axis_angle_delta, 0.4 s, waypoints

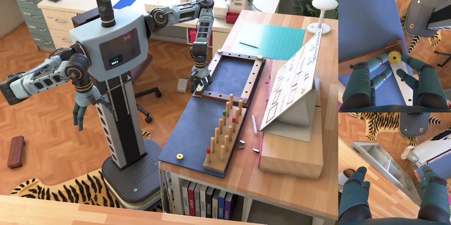R 401 -301 1218, 0 0 -100, 0 100 0, 112, tips 19 -66 131, 19 66 131, -19 66 131, -19 -66 131. L 322 291 971, 0 0 -100, -98 -20 0, 23, tips 19 19 131, 19 -20 131, -19 -14 130, -19 12 129. Base. Camera 1314 -574 2049, -61 40 -69, 62 78 -9

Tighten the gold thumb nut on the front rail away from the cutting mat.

right position: 0.0 0.0 0.0; thumb: 0.0 0.0 0.0; index: 0.0 0.0 0.0; middle: 0.0 0.0 0.0; ring: 0.0 0.0 0.0
left position: 1.5 -0.3 0.0; rotation: 0.00 -0.01 -1.00 46.7; gripper: 0.8; thumb: 0.0 -0.1 0.0; index: 0.0 0.2 -0.1; middle: 0.0 0.1 0.0; ring: 0.0 -0.1 0.0
base: 0.0 0.0 0.0
